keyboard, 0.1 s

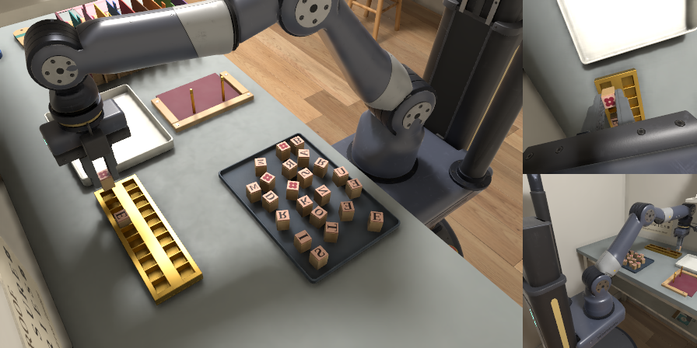R -254 527 480, 1 100 0, 81 0 59, 19. Base. Camera 1390, 0 74 68, 100 0 0

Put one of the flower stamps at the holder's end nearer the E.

> x4
